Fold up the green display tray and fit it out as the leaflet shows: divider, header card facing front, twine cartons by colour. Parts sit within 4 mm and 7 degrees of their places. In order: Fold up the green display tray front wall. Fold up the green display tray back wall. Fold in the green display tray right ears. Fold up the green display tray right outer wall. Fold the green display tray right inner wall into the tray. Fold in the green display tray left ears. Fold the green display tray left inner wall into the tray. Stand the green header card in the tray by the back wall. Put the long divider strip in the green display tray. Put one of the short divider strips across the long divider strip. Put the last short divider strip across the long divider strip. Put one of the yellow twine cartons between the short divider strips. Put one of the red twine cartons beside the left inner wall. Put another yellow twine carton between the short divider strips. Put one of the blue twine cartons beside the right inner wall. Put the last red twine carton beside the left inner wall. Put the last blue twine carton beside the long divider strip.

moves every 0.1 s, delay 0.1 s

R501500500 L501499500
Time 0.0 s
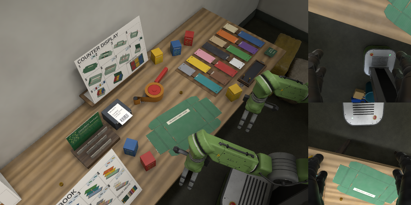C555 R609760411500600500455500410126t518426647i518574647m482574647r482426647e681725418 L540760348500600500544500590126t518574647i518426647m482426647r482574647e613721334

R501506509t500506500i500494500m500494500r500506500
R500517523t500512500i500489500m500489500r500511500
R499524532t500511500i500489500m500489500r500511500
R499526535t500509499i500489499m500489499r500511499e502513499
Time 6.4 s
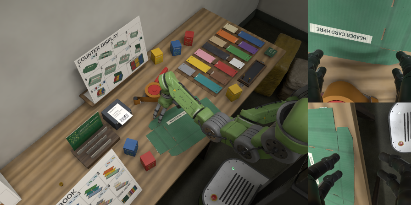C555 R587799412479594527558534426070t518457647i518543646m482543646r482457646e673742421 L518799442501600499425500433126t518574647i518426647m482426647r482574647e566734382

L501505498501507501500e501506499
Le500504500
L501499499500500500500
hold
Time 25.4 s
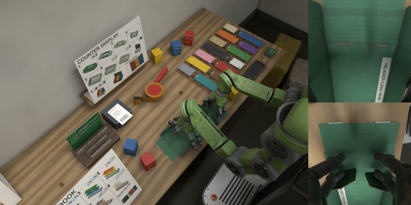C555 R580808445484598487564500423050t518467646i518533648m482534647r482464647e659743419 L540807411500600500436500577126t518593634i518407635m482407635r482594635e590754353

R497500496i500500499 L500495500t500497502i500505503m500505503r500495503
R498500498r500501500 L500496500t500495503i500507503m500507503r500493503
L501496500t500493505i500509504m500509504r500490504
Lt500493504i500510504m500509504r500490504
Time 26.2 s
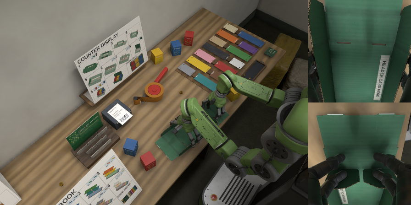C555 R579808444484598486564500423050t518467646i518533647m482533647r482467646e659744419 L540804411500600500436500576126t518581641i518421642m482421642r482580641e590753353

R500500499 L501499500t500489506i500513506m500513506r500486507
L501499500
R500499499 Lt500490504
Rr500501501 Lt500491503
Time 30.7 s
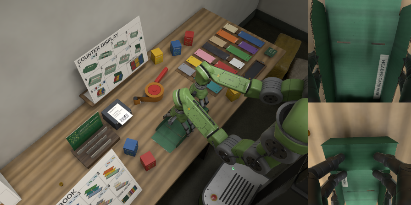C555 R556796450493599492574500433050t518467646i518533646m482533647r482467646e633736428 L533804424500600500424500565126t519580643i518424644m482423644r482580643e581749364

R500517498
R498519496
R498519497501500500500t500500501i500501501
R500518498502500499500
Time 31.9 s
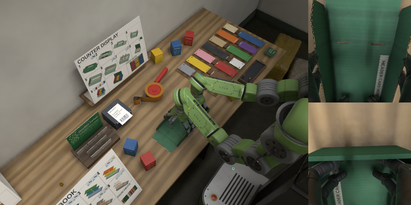C555 R558808452505600506574500433050t518467647i518533647m482533647r482467646e629738427 L534804425500600501424500565126t518580643i518424644m482423644r482580643e581749364

R506504504t501500500
R505505503
R504504502
R503503501
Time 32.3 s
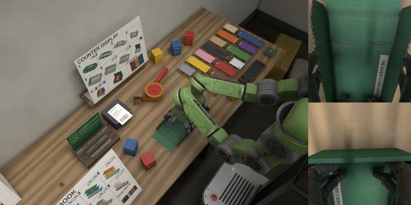C555 R558809453505600506574500433050t518467647i518533647m482533647r482467646e629738427 L534804425500600501424500565126t518580643i518424644m482423644r482580643e582749364

R498500496496500503500
R494493492493500506500t501500500
R495474493495500505500 L499499498
R499458497
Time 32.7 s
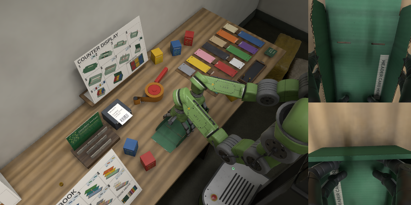C555 R556807451501600500574500433050t519467647i518533647m482533647r482467646e629738428 L533804424500600500424500565126t518580643i518424644m482423644r482580643e581749364

R504462502
R509475508
R516489517t499500500
R521497523
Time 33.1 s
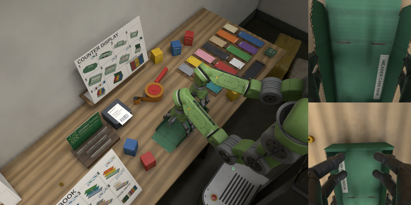C555 R559794454500600500574500433050t519467647i518533647m482533647r482467646e632735428 L533804424500600500424500565126t518580643i518424644m482423644r482580643e581749364

R517501517
hold
Lm500513505r500487505
hold
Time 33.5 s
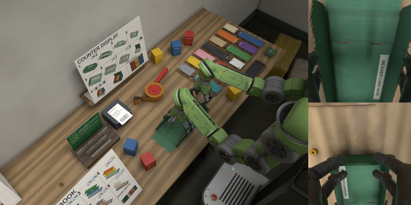C555 R564794459500600500574500433050t518467647i518533647m482533647r482467646e635735429 L533804424500600500424500565126t518580643i518424644m482423644r482580643e581749364

hold
hold
R504502504
R506506507 Lt500494503i500510504m500510504r500491504
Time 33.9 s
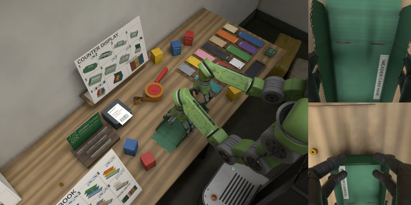C555 R563794459500600500574500433050t518467647i518533647m482533647r482467646e635735429 L533804424500600500424500565126t518580643i518424644m482423644r482580643e581749364

R505509506 Lt500498501i500503502m500503502r500497502
R502510502 Lt500501500i500499500m500499500r500501500
R501507500 Lt500501499i500499500m500499499r500501499
Lt500502499i500499501m500499499r500501499
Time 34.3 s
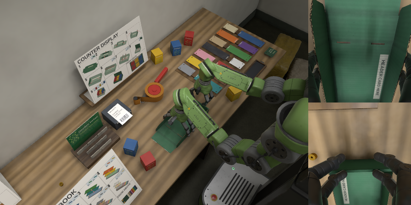C555 R565797461500600500574500433050t518467647i518533647m482533646r482467646e635736429 L533804424500600500424500565126t518581643i518422644m482420644r482582642e581749364

Rm500500501r500500501 L499500498t500502498i500499500m500499498r500502498
L496500495t500505496i500495497m500495496r500505496
Rm500501501 L487500485t500506495i500489491m500492495r500509494
Rr500499501 L477500475500501500500t500504497i500490492m500493496r500506496
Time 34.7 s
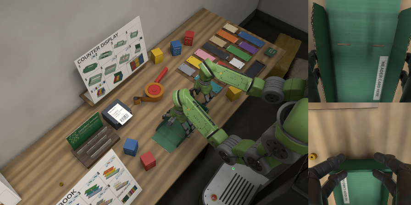C555 R565797461500600499574500433050t518467647i518533647m482533646r482468646e635736430 L531804421500600500424500565126t518586639i518417641m482417640r482586639e581750363

L472500470i500494496r500502499
L474500471500501500500t500496503i500504503m500502501r500497502
L483500481t500495504i500505503m500504503r500495503
L493500492t500493505i500506504r500493505
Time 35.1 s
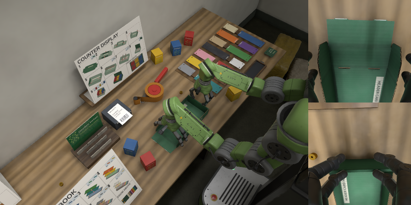C555 R565797461499600500574500433050t518467647i518533647m482533646r482468647e635736430 L521804411501600501425500566126t518586639i518413638m482414639r482588638e579750360

L499500499t500496503i500505504m500504503
Rr500498501 L501501501t500494503i500506504m500506504r500494504
L502501501t500497502r500495503
Lt500495503i500507504m500507504r500493504
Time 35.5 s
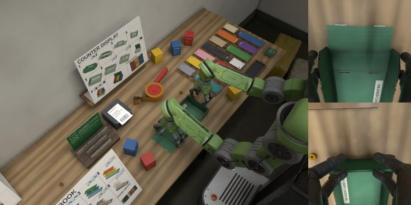C555 R565797461499600500574500433050t518467647i518533647m482533646r482468647e635736429 L520805410500600500425500566126t518579643i518419643m482419643r482581642e578750360

L501501501t500493503m500506503r500495503
Lt500491502i500507503m500500499r500501500
L501501500t500492501i500506501m500499499r500502499
Rr500497501 L501501500t500495500i500508501m500498499
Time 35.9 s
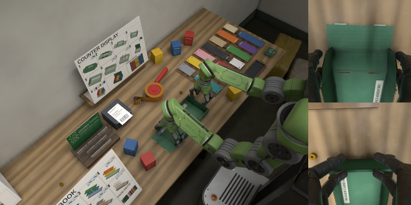C555 R565797461499600500574500433050t518467647i518533647m482533646r482468647e635736429 L520805411500600500425500566126t518571647i518426646m482422644r482578644e578750360

Rr500497500 L501501501t500497500m500498499
L501501501t500496500i500505500
L502501501t500498500i500505500
Lt500496500i500507500
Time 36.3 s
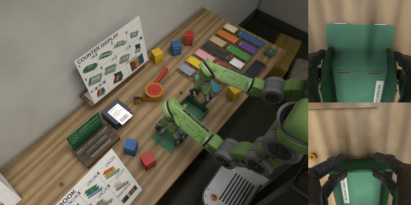C555 R565797461500600499574500433050t518467647i518533647m482533646r482467646e635736429 L521806411500600500425500566117t518566646i518433647m482420643r482580644e578750360

Rr500497501 L501501500t500492500i500505500m500499500
Rm500501502 L501501500i500499500
L501501501t500503501i500504501m500504502r500494503
L501501501t500502502i500509502m500510504r500488504
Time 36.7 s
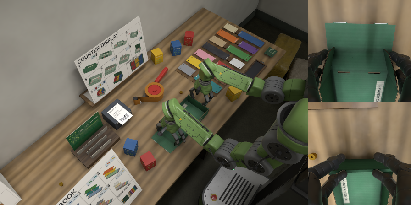C555 R565797461500600499574500433050t518467647i518533647m482533647r482467647e635736430 L521806411500600500425500566107t518559646i518436647m482419643r482579644e578750360

L501501501t500498502i500517502m500515505r500483505
L501502500t500494502r500486505
Rm500502501 L501502500t500492500i500512500m500514505r500486505
L501502500t500497500i500502500m500506503r500494503
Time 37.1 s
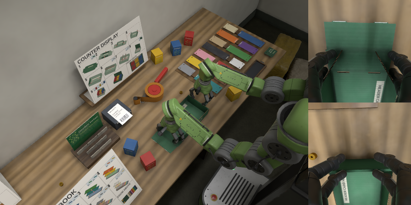C555 R565797461500600499574500433050t518467647i518533647m482532647r482466647e635736430 L521807411500600500425500566091t518558649i518451649m482430647r482566648e578750360

L502501501t500496499i500504499m500508503r500492502
L502501501t500501500i500498500m500501501r500499501
Rm500502500 L502502501t500498500i500502500m500505502r500495501
Lt500502500i500497500m500499500r500501500
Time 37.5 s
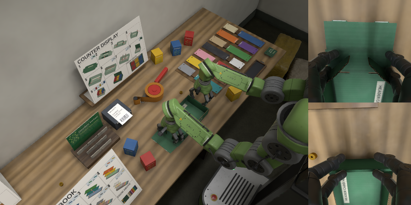C555 R565797461500600499574500433050t518467647i518533647m482533647r482466647e635736430 L521807411500600500425500566085t518555648i518454648m482435649r482562650e579750360

Rr500499500 L501501501t500499500i500502500m500504501r500496501
L501501501t500502500i500498500m500499500r500501500
L502502501t500499500i500502500m500504501r500496501
L502501501t500498500i500503500m500505501r500496501
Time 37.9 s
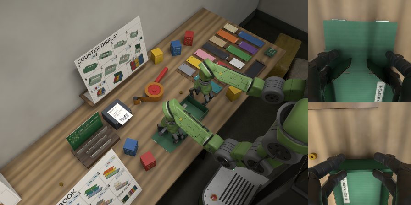C555 R565797461500600500574500433050t518467647i518533647m482533646r482467646e635736430 L521808412501600501425500566086t518555648i518454648m482435650r482561651e579750360

L503500503t500493499i500509498m500511501r500490499
L505498505t500492499i500508499m500510501r500490499
L508497508t500493499i500507499m500509500r500491499
L511496512t500494499i500506499m500508499r500493498
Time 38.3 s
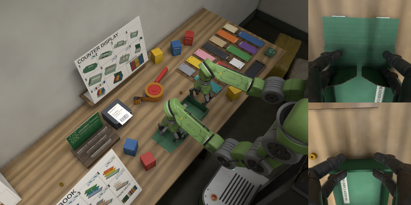C555 R565797461500600500574500433050t518467647i518533647m482533646r482467646e635736430 L523808413500600500425500566071t518548648i518461647m482444650r482552650e579750360

R502504499500500500500 L515497516t500494499i500506499m500508499r500494498
L518498520t500493499i500506498m500507498r500494498
L520499521t500492499i500508498m500507498r500494498
Rr500499501 L516500518t500489499i500511498m500510498r500490498
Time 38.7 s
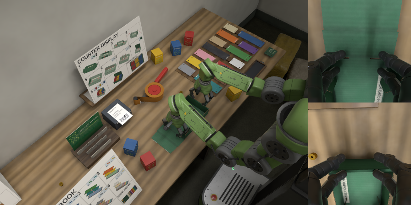C555 R565797461499600499574500433050t518467647i518533647m482533646r482467646e635736430 L529807420500600500425500566056t518541646i518468646m482454649r482543648e580750362

L500499499500501500500t500488499i500511499m500510498r500489498
L482498479t500488499m500511498r500488498
Rm500501502r500499501 L471498467t500503501i500489502m500503499r500499500
L469498466
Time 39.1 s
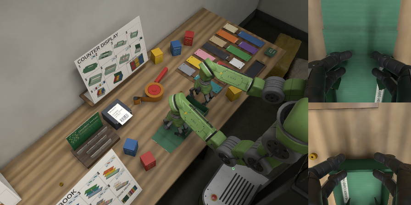C555 R565797461499600499574500433050t518467647i518533647m482533646r482467647e635737430 L527807417500600500426500567032t518527645i518479644m482466646r482531646e580750362

L480498477
hold
Rm500502501
hold
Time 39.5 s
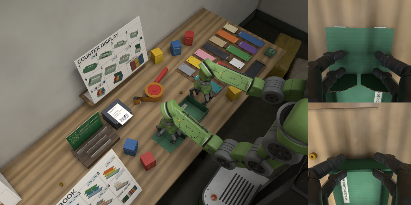C555 R565797461499600499574500433050t518467647i518533647m482533647r482467647e635736430 L520806410500600501426500567053t518535647i518466646m482465646r482534647e578750360

hold
hold
hold
Rm500502500r500499500
L495497493503500498500t500498500i500502500m500502500r500497500
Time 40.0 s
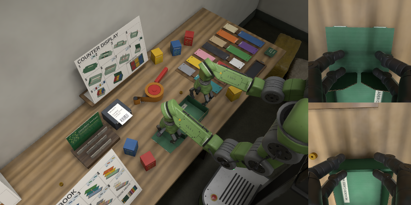C555 R565797461499600499574500433050t518467647i518533647m482533647r482467647e635736430 L520806410500600500426500567053t518535647i518465646m482465646r482534647e578750360

R503505500 L484492480509499493500t500494499i500508499m500508499r500492499
R504505501501499499500 L475485470512499489500t500498500i500502500m500502500r500498500
R505505502r500499500 L473476468512500489500r500501500
R506505503m500501501 L474474470510500491500i500497501
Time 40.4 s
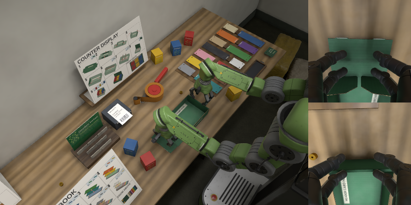C555 R565797461499600499574500433050t518467647i518533647m482533646r482467647e636737430 L514803403509599511425500566045t518531646i518470646m482470646r482530646e574749357

R507505503 L476480473508500492500
R506505503 L482500480505500494500t500501500
L489526487
Rr500501500 L499535498
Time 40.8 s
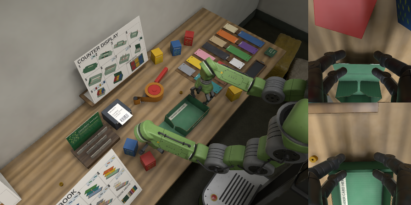C555 R566797462499600499574500433050t518467647i518533647m482533646r482466646e636737430 L504796392520595523425500567049t518532647i518467647m482468646r482533646e564745353

L508523508
L513503513
R503505499500500500500 L512485511
R502504498 L509476509500500501500
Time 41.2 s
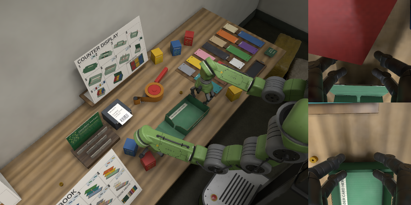C555 R566798463500600499575500433050t518467647i518533647m482533646r482467646e636737430 L507805394521595523425501567050t518533647i518467647m482468646r482533646e566747353

R501504497r500501501 L509476510499500501500m500499500
L511480512498500501500
R500504497 L514483515498500501500
R500504496 L517486519499500501500
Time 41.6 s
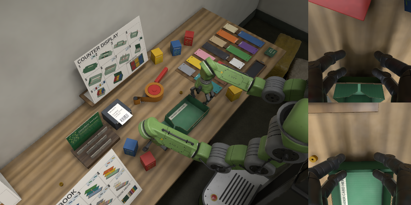C555 R566797462499600499574500433050t518467647i518533647m482533646r482467646e636737430 L510796398519596522425500566050t518533647i518467647m482467646r482533646e568746354

R500505496 L520491522498500501500
R500505496 L522495523498500501500m500500501
L523497524498500502500
R501505497 L522499524498500502500
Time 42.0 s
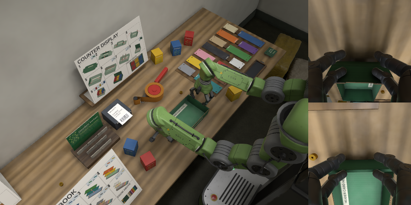C555 R565797461499600499574500433050t518467647i518533647m482533646r482467647e636737430 L517792407517597519425500566050t518533647i518467647m482467646r482533646e572746357

L521500523498500502500
L519502521497500503500
L518504520496500504500
L517505518495500504500
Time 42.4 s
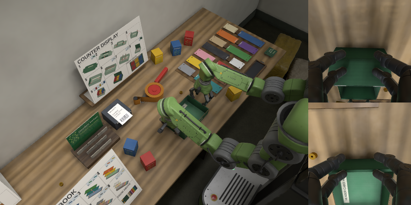C555 R565797461499600499575500433050t518467647i518533647m482533646r482467647e636737430 L526792416513598515425500566050t518533647i518467647m482467647r482533646e577746359

L516506517495500505500
L515505516496500504500m500500499
L515503516
L511502511
